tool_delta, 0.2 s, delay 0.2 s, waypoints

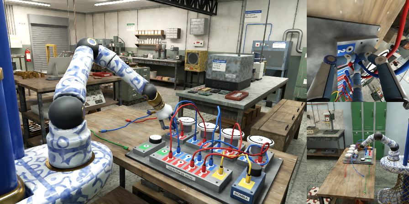R 119 420 1078, 53 78 32, 67 -62 40, 10, tips 0 -15 143, 11 4 144, -11 4 144. Base. Camera 1363, 1 26 96, 100 -3 0

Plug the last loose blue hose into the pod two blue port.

R500498502504502502496t500515492i474488482m525488482 B500500500
